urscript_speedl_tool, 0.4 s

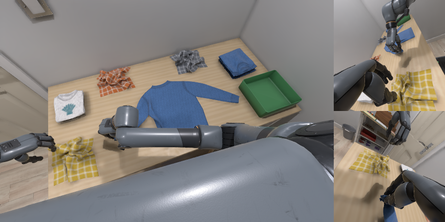R -233 652 213, 2 100 1, -99 1 16, 0, tips 16 39 124, 24 53 126, 6 52 126, -13 48 121. L -454 578 122, 1 100 0, -64 0 -77, 32, tips 17 -23 124, 26 -71 125, 6 -71 125, -15 -71 121. Base. Camera 740, 0 89 46, 100 0 0

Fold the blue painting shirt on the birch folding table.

speedl(in_tool([-0.014, -0.008, -0.014, 0.00, 0.00, 0.07]), a=5) # right
rq_move(254) # right
set_thumb([0.000, 0.000, 0.000]) # right
set_index([0.000, 0.000, 0.000]) # right
set_middle([0.000, 0.000, 0.000]) # right
set_ring([0.000, 0.000, 0.000]) # right
speedl(in_tool([0.000, 0.000, 0.000, 0.00, 0.00, 0.00]), a=5) # left
rq_move(169) # left
set_thumb([0.000, 0.000, 0.000]) # left
set_index([0.000, 0.000, 0.000]) # left
set_middle([0.000, 0.000, 0.000]) # left
set_ring([0.000, 0.000, 0.000]) # left
set_base([0.000, 0.000, 0.000])
